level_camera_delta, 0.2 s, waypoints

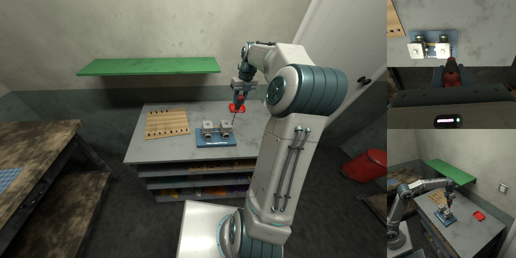R 234 381 565, 0 100 -4, 99 1 13, 31. Camera 673, 0 72 69, 100 0 0

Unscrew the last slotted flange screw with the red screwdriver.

R500504504498500500491
